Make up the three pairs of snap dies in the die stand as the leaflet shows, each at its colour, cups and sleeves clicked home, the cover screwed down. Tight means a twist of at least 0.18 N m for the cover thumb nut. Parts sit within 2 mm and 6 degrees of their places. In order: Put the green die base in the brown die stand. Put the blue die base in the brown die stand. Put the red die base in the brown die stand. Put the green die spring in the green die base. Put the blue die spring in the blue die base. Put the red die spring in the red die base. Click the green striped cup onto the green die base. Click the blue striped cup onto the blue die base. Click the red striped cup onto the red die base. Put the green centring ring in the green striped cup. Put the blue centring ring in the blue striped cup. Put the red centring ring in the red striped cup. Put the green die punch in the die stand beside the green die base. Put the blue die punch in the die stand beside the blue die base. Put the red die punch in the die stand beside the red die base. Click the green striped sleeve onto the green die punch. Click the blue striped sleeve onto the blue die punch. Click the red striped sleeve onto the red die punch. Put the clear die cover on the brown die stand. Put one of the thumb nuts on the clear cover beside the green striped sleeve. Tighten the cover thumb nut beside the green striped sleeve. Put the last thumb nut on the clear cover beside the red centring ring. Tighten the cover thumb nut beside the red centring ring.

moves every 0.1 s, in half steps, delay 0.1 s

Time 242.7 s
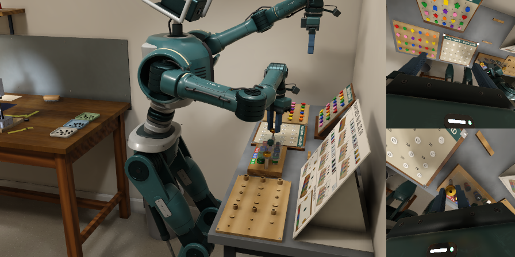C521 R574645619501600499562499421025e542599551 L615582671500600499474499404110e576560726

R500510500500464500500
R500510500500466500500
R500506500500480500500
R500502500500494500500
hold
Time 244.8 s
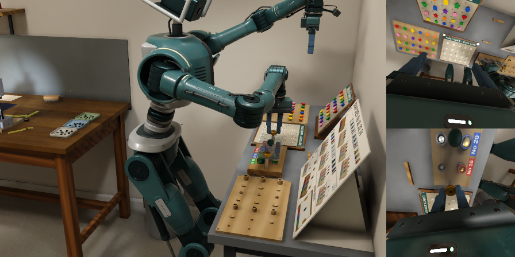C521 R574647618501600500400501509024e541604551 L615581671500600499474499404110e576560726

R500502500500612500500e504484498
R500502500498610501500
R500502500500610500500
R501502502500612500500
R501502502500612500500
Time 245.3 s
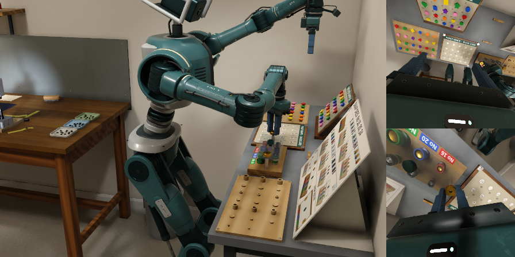C521 R574647618501600500457501590024e542603551 L615582671500600499474499404110e576560726

R501502502500610500500e502488499
R501502502500610500500
R501502502500610500500
R501500502500612500500
R501502502498612501500
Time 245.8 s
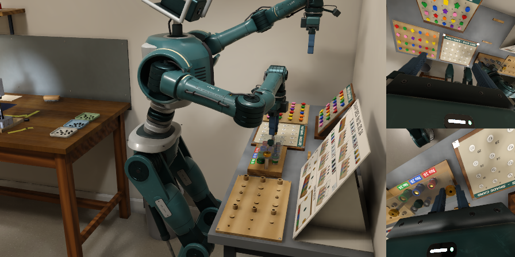C521 R574647619501600500556500583024e542603551 L615581671500600499474499404110e576560726

R500502500498612501500
R500502500500612500500
R500502500500604500500
R500502500500564500500
R500500500500524500500
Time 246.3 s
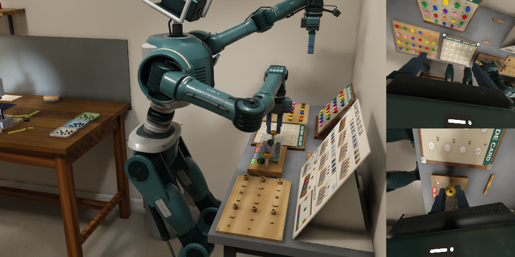C521 R574647619501600500600499495024e541607553 L615582671500600499474499404110e576560726

hold
hold
R500500500500452500515
R500500500500406500507
R500500500500390500500
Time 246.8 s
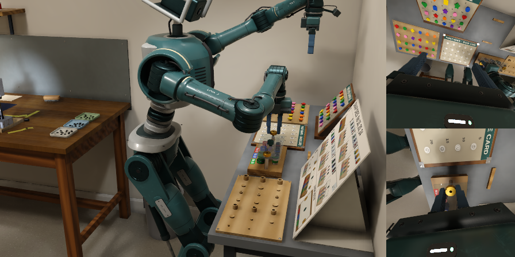C521 R574647619501600500599499488024e541607553 L615582671500600499474499404110e576560726

R502498499500390500500
R501498497500390500500
R499500498500388500500
R500500500500388500500
R501500502500390500500
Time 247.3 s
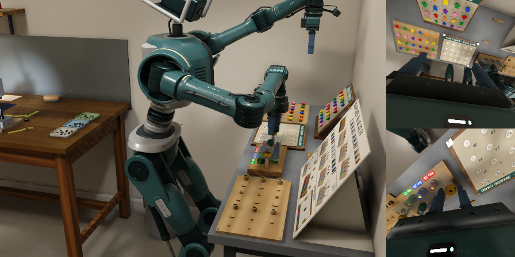C521 R574647618501600499552500585031e542603551 L615582671500600499474499404110e576560726

R500500500500390500500
R500500500501388502500
R500500500501388502500
R500500500500390500500
R500500500500390500500
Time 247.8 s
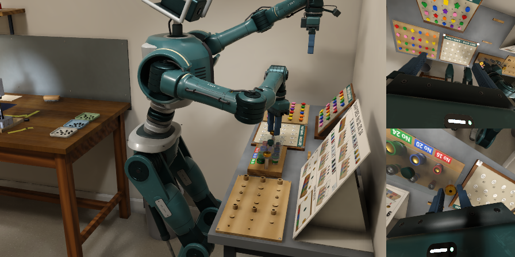C521 R574647618500600499453501588031e542600551 L615582671500600499474499404110e576560726

R500500500500390500500
R500500500503388501500
R500500500501388502500
R500500500500390500500
R500500500500390500500
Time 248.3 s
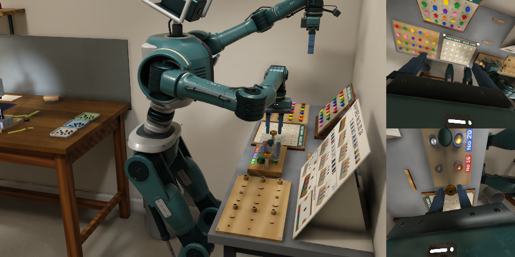C521 R574647618501600499400501504031e542598551 L615582671500600499474499404110e576560726

R500500500500390500500
R500500500500388500500
R500500500501388502500
R500500500501390502500
R500500500500390500500
